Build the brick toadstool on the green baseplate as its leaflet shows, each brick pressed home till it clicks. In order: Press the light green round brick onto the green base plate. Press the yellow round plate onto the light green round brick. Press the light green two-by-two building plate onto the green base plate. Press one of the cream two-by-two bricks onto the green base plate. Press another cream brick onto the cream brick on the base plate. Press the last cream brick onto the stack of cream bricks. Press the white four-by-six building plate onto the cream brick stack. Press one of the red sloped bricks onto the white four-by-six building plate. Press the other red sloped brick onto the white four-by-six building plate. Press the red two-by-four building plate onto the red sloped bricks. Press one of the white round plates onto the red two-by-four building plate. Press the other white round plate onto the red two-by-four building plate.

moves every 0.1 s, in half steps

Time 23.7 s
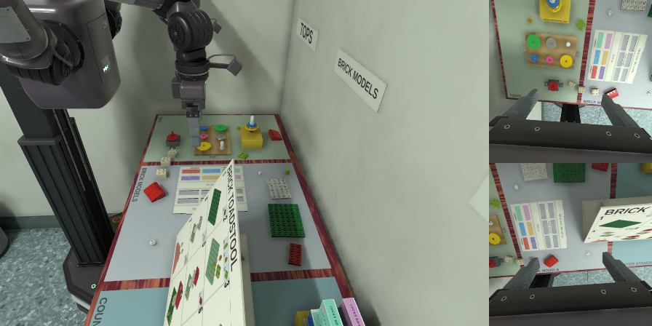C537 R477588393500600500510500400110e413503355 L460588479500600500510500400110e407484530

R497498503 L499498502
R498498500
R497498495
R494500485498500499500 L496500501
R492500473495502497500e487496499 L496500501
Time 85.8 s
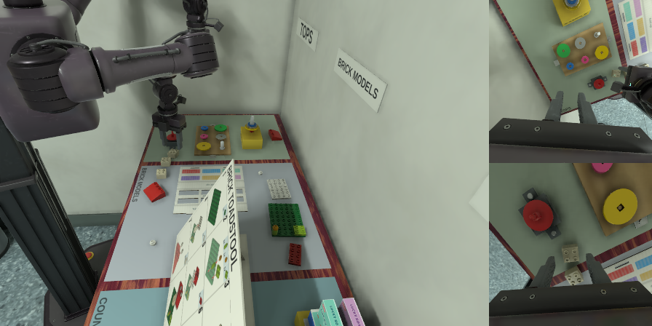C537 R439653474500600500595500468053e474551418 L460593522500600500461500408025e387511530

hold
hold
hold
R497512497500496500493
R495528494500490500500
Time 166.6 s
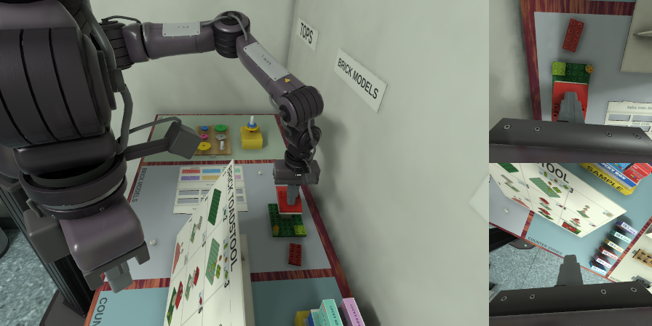C537 R471576291500600500563500422000e396500290 L539641391501600500400501495000e495546445

hold
L496546515
L495534517
L495514517
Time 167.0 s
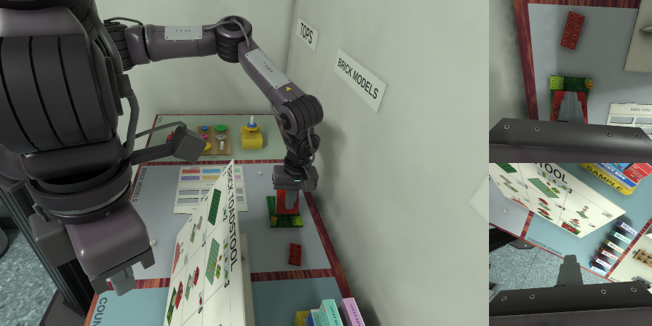C537 R473577291499600500563500422000e396500290 L539646393499600501400499495000e495548445

L498470500
L492464499
L494470497
L497480495
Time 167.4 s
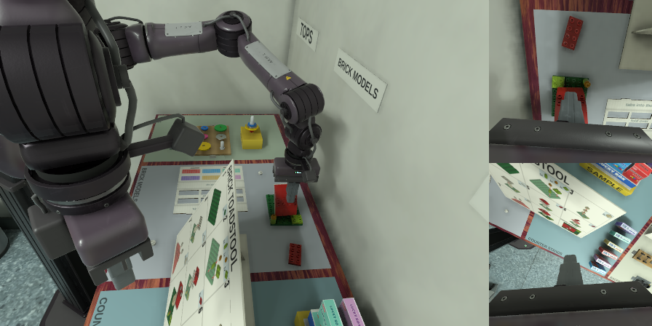C537 R472576292500600500563500422000e396500290 L539640393500600500400500495000e495545447

L500490498
Le500492488
hold
hold
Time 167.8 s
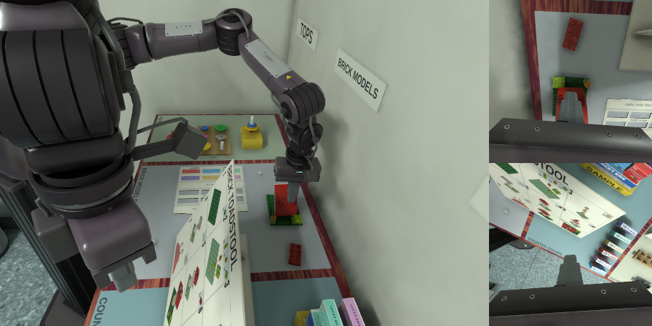C537 R472576292500600500563500422000e396500291 L539639392500600500400500495000e494543446

L495498503504500499540
L497500504508498499540
L497504506514498500540
L494506509518498501540
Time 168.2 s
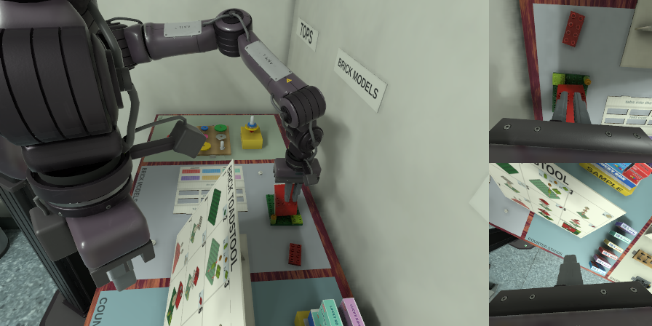C537 R472576292500600500563500422000e396500291 L539640393500600508400500494018e495543443

L494506511522496499540
L494506513526496500540
L494506515528498500540e498506421
L494504513528498500530e493502418
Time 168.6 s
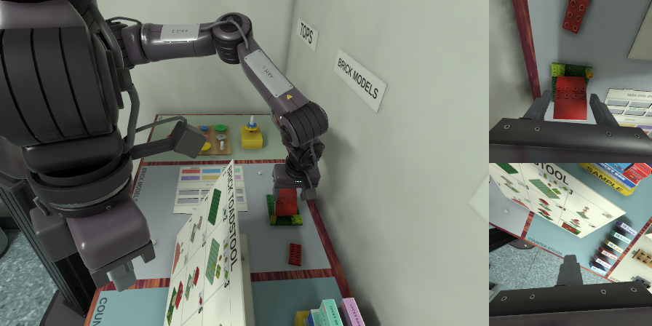C537 R472576292500600500562500422000e396500290 L538641396499596528400501492075e495544430

L494502511526496500500
L494502511522496499500
L494502509514498500500
L497500508510500500500
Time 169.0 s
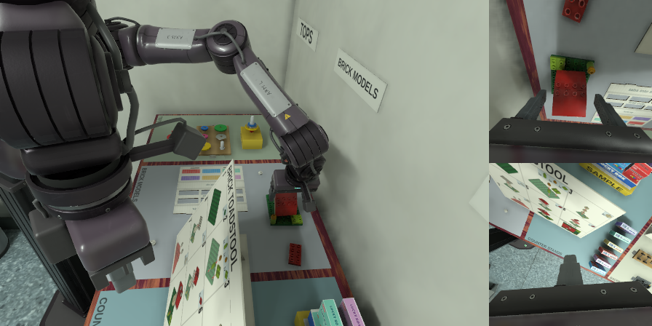C537 R472576291500600500563500422000e396500290 L538642398498591541401502490084e493546419

L497498506
hold
hold
hold
L497514508500500500496
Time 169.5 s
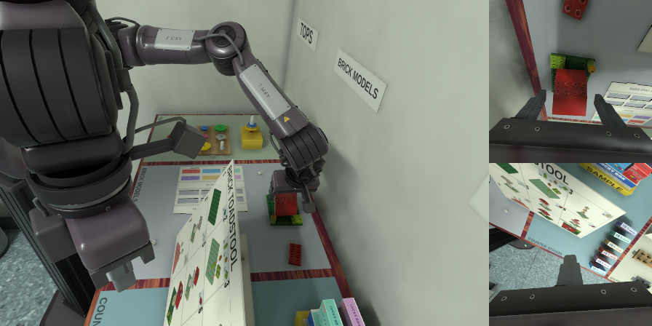C537 R472576291500600500563500422000e396500290 L538642398498590543400503490084e493547417

L498528516
L497536522
L497536520
L498530516
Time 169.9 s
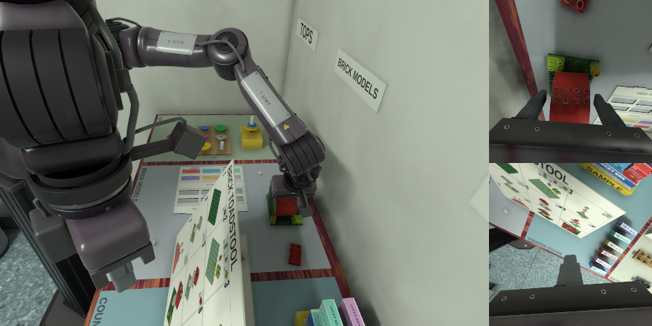C537 R472576291500600500563500422000e396500290 L538648401498590543400503490083e494551419

L498520514498498498500e499510496
Re510500504 L496512510e499504496
Le499506496
L496500501
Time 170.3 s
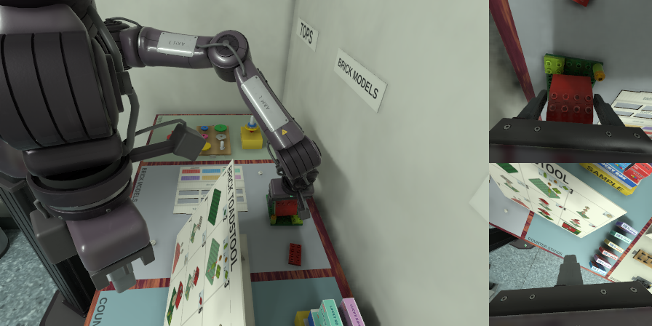C537 R472577292499600500563500422000e396500290 L537653403499591542401503490080e494551420

hold
L496500501
L498500502500500500460
L498498502500500500460
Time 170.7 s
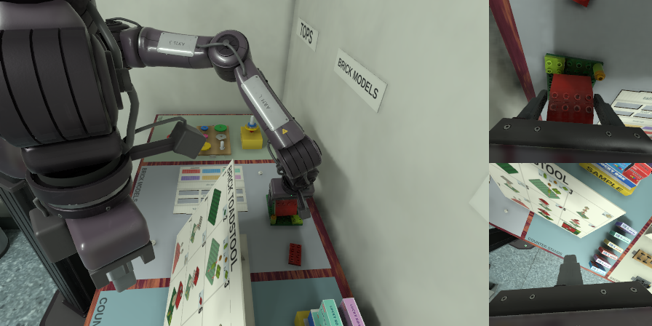C537 R472576291500600500563500422000e396499290 L538653403499591542401503490080e494551420

L496498501500500500460
hold
hold
L498498502500500500460
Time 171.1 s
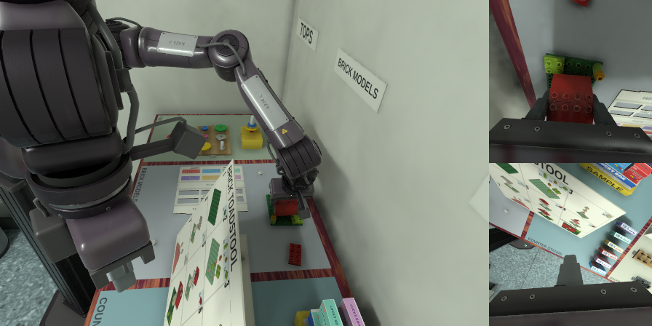C537 R472576291500600500563500422000e396499290 L537653403499591542401503490064e494551420

L498498502500500500490
L498498502500500500490
L498498502500500500490
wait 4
L496492499
L497484495
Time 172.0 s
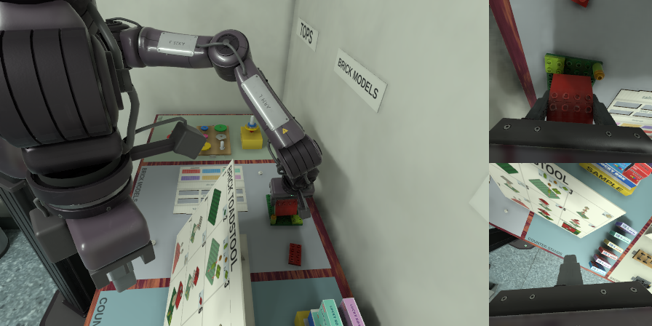C537 R472576291500600500563500422000e396499290 L537652403498591542401503490063e494551420

L499478496498500500500
L500472498492502499500
L502466500476502500500
L502464500456502499500
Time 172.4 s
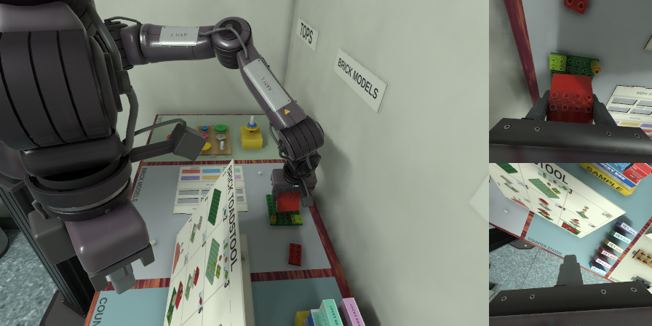C537 R472576291500600500563500422000e396499290 L538646402499595530400502491063e495546427

L499472504441502499500
L497482506434504498500
L497488508430504497500
L496490510430504497500
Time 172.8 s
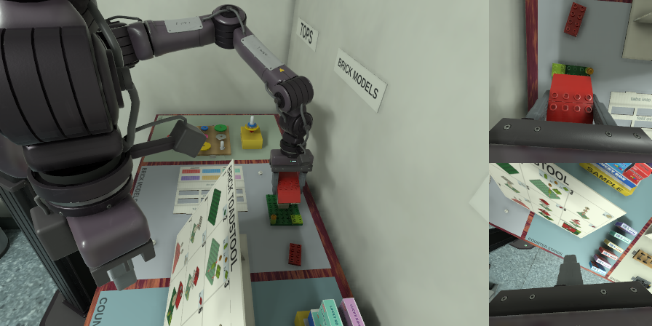C537 R472576292500600500563500422000e396499290 L538642403501598480400500493063e490544463

L496496514434504498500e446532615
L498502514441504499500e453534582
L498506510458502497500e466530547
L497512508474502498500
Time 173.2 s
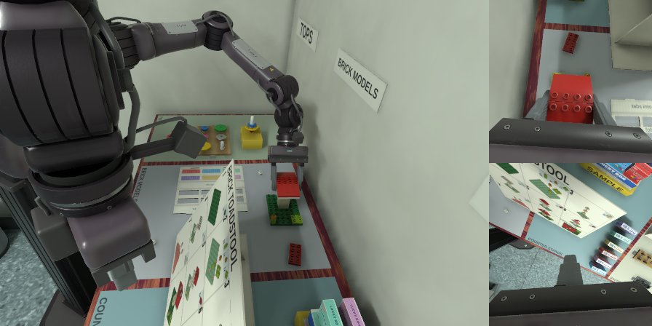C537 R472576292500600500563500422000e396500290 L538643406502584445400499495063e480551483

L497512504484502500500
L496512501492500501500
L496506501
hold
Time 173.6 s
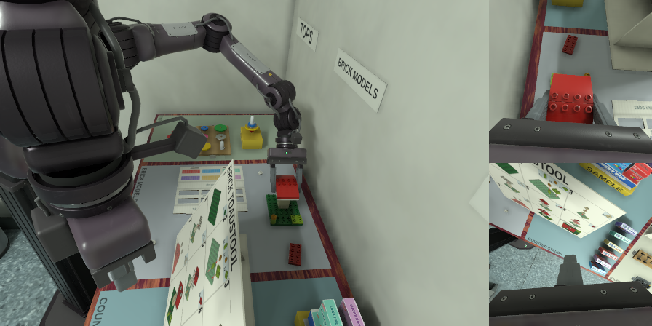C537 R472576292500600500563500422000e396500291 L538645406501580440400499496063e478553485

hold
L498498500
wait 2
L498498498500498500500
L498500498
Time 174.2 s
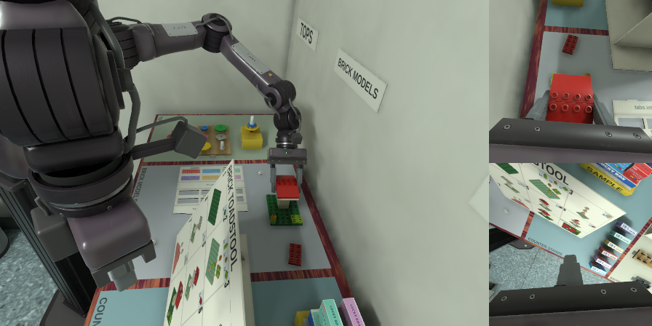C537 R472576292500600500563500422000e396500291 L538645406502580441400498495063e478553485

L498504500
L498506500
L496506499
L496510499
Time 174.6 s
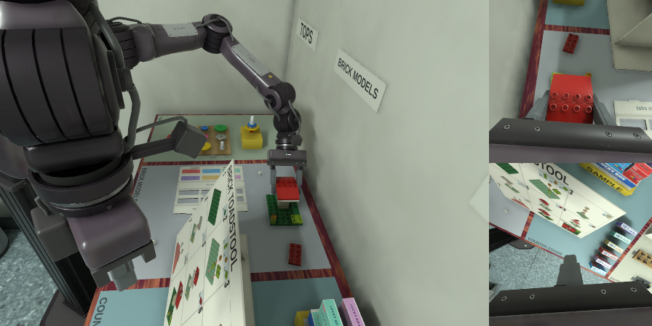C537 R472576292500600500563500422000e396500291 L538647406502580441400499495063e479553484

L496514499
hold
L496508499
hold
hold
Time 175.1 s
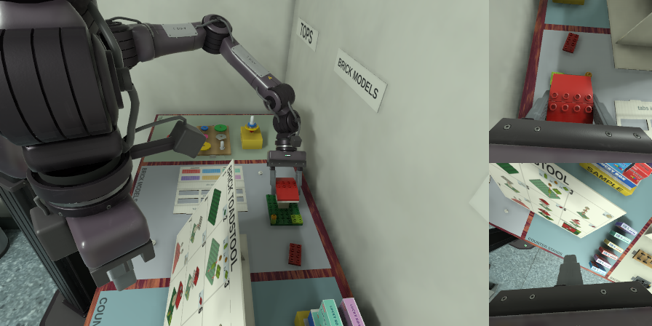C537 R472576292500600500563500422000e396500291 L538648406502580440400499495063e479554484

hold
L496514501
L496518501
L496520499
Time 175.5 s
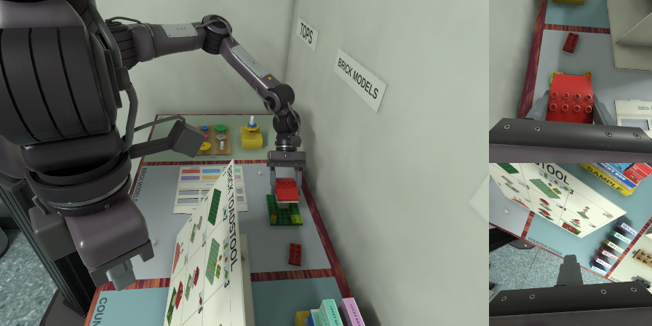C537 R472576292500600500563500422000e396500291 L538648406502580440400499495063e479554484

L496522501
hold
hold
L496512499
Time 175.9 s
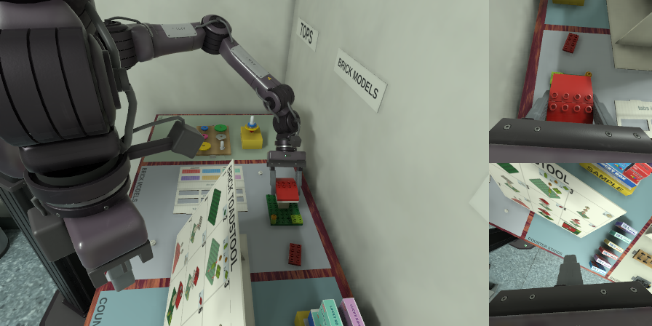C537 R472576292500600500563500422000e396500291 L538648406502579439400499495063e479554484

L498504500
L498502500
L496502499
hold
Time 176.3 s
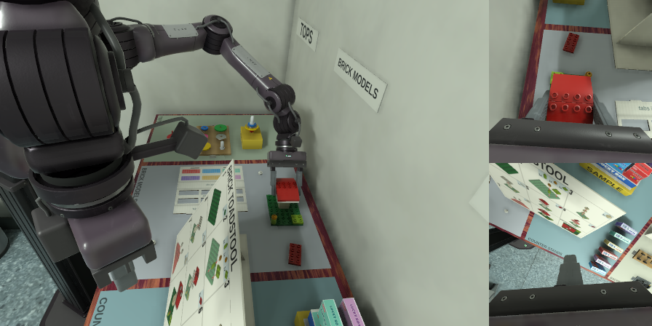C537 R472576292500600500562500422000e396500291 L538648406502580440400499495063e479554484

hold
L496498499500500500500
hold
hold
hold
L498498500500500500513
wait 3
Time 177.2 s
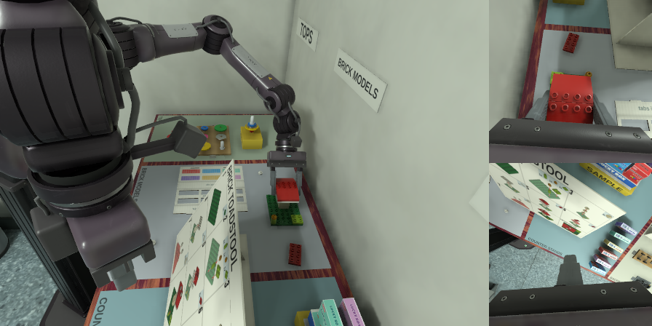C537 R472576292500600500563500422000e396500291 L538648406502580440400499495063e479554484

hold
hold
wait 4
L498496498
L499496496502500500500
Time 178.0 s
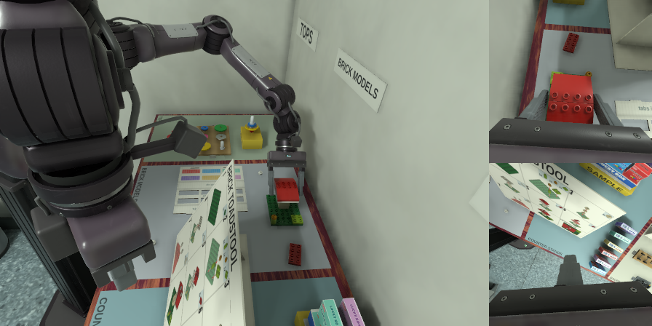C537 R472576292500600500563500422000e396500291 L538648406502580440400499495076e479554484

hold
hold
hold
L496488501506500499500
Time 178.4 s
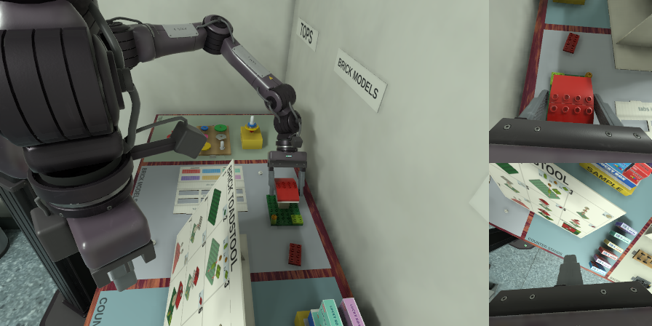C537 R472576292500600500563500422000e396500291 L538648406502580441400498495076e479554484

L496476501516500501500
L496464501526500500500
L496460501532500501500
L497462504536500502500
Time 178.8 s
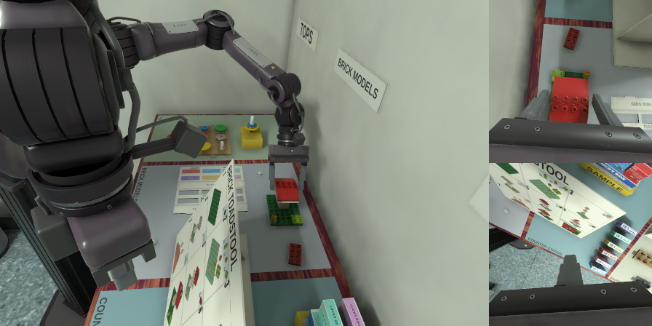C537 R472576292500600500563500422000e396500291 L538641406502590456400499495076e481549481

L497470506538500502460
L499484508538500500460
L498496510538500500460
L496500510538502502500
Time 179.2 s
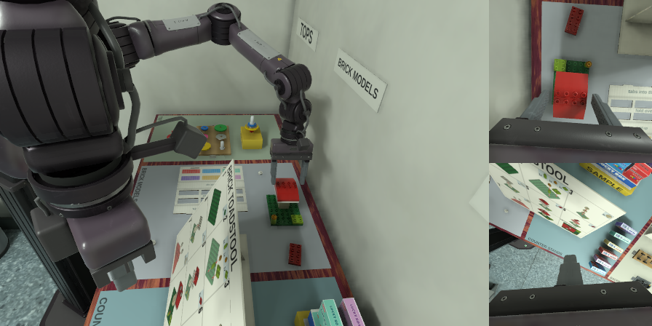C537 R472576292500600500563500422000e396500291 L538637408501599483400500494067e487543470

L495500507534502501460e528478423
L495498503520500501460
L498496502508498499462
L498498502502500500500
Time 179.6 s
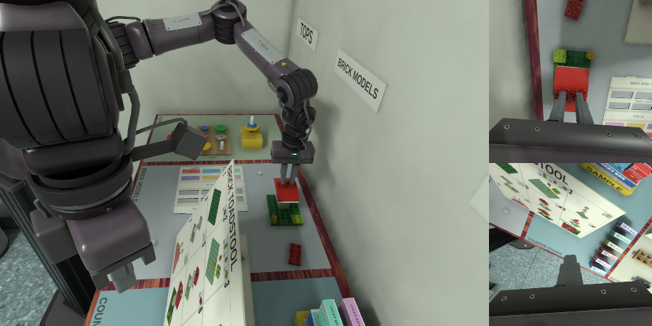C537 R472576291500600500563500422000e396500291 L538637409500600500400500495009e491540460

hold
hold
hold
hold
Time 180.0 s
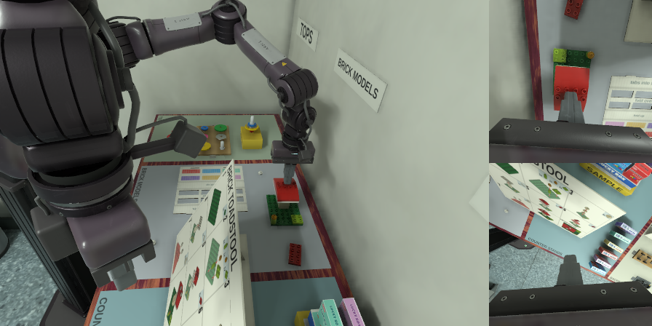C537 R472576292500600500563500422000e396500291 L538638409500600500400500495000e491540460

L495498503
L495498505
L497502504
L498506502
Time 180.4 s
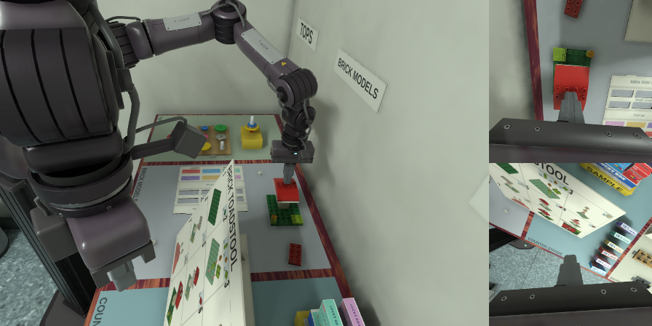C537 R472576292500600500563500422000e396500291 L538638410500600500400500495000e491540460

L498508500
L498506500
L496506499
L496506501
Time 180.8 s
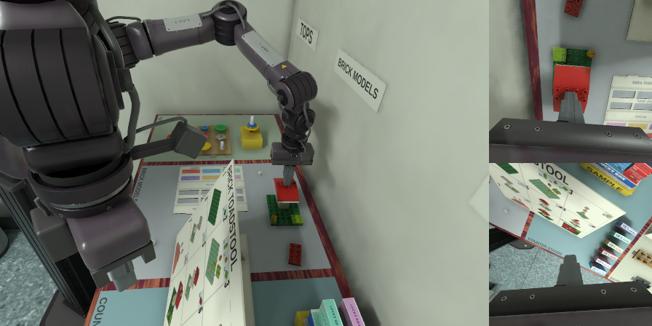C537 R472576292500600500563500422000e396500291 L538639410500600500400500495000e491541460

L495514503
L495522503
hold
hold
